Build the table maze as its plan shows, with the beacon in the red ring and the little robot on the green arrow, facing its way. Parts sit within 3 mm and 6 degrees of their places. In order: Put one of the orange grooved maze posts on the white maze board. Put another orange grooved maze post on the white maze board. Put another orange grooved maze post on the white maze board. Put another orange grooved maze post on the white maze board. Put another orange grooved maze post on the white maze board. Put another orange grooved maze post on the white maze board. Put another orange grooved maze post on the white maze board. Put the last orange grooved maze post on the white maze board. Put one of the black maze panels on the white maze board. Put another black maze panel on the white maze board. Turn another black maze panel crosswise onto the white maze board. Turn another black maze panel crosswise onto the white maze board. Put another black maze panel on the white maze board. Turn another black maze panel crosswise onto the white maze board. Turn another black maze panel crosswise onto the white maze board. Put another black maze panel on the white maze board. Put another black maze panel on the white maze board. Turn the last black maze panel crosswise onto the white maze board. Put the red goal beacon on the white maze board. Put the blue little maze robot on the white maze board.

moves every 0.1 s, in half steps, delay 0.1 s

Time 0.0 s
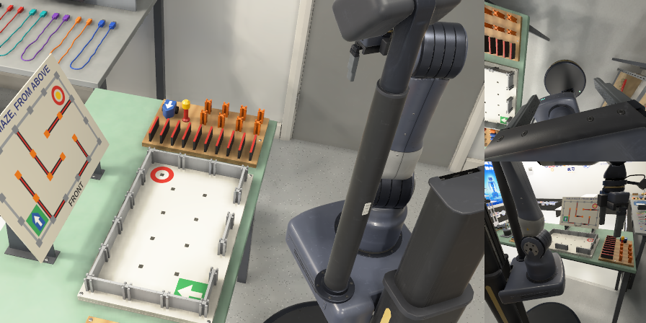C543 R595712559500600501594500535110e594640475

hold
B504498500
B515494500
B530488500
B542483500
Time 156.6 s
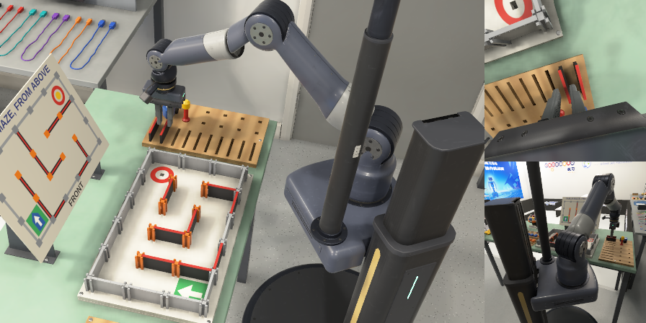C543 R462785584500600500402500521021e527680554

R502524499
R503510501
hold
hold
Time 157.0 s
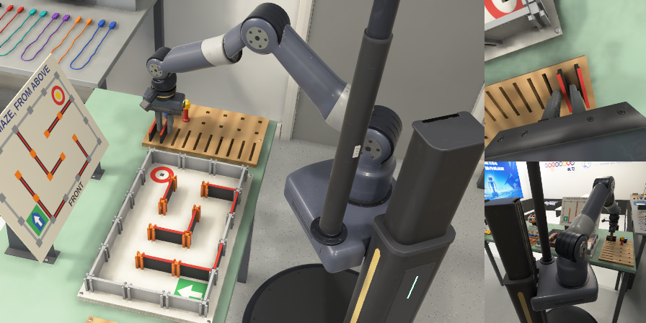C543 R462788584500600500402499521021e526681555

R504498498500500500480
hold
R502498499
hold
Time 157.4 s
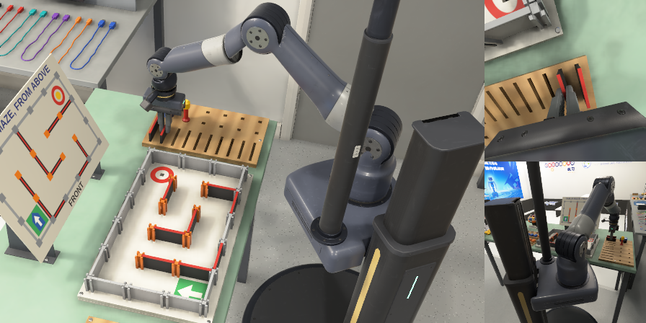C543 R462788584500600500402500521006e526681555

hold
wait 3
R502480499
R503458496
R505434488
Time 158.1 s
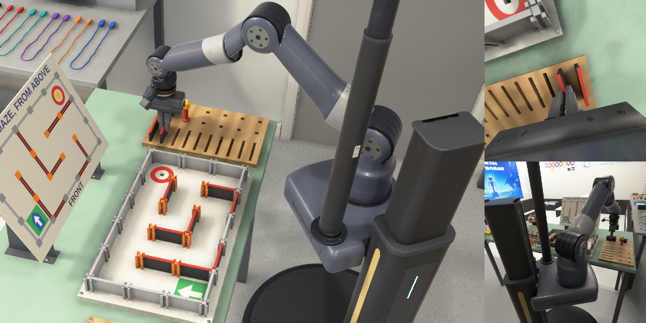C543 R462785584500600500402500521006e526681555

R509422477
R514426454
R521440432
R525460415
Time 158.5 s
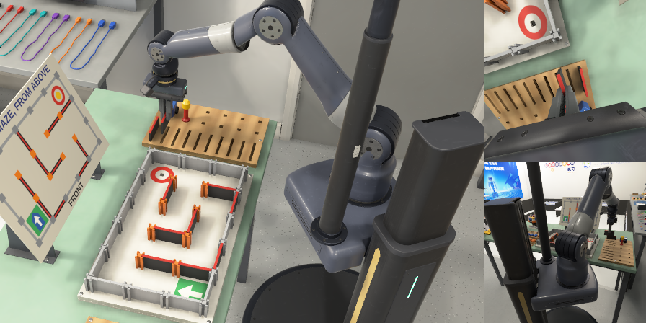C543 R464769574499600501402499521006e534668547

R528478406
R529490405
R529496405
R529500408
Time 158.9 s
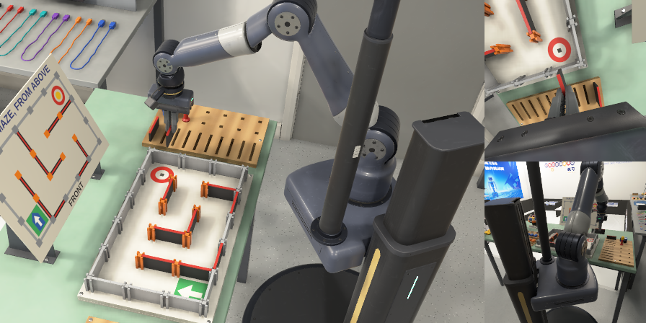C543 R470766554499600501402499521006e539660537

R525504415
R519514438
R514522461
R507516483
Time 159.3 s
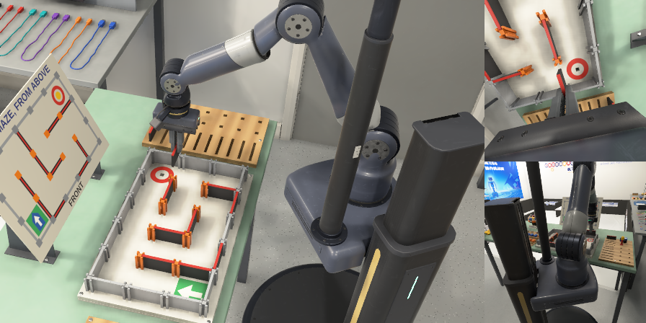C543 R474769540500600501402499521006e541658531

hold
R503498501498500501500
hold
hold
